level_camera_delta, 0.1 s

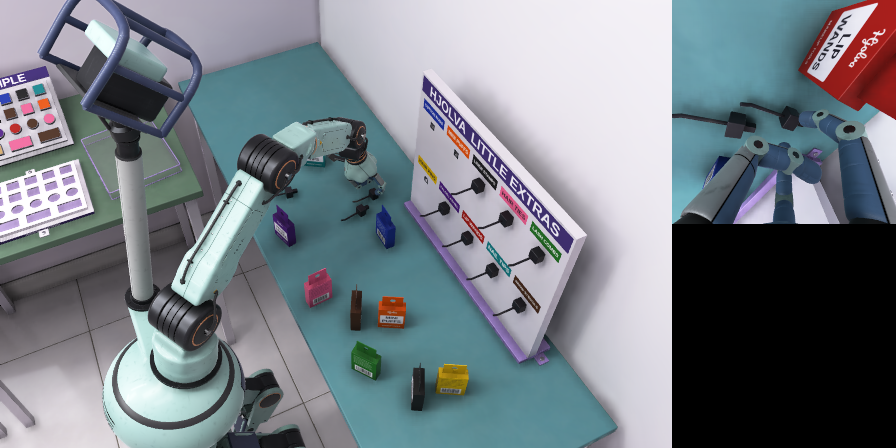R 62 1363 1282, 23 96 13, 84 -26 48, 41, tips 0 28 103, 25 14 147, -24 14 147. Base. Camera 2231, -2 76 64, 100 2 0

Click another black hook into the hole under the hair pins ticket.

R502517501500499500501t500500500i500500500m500500500 B500500500
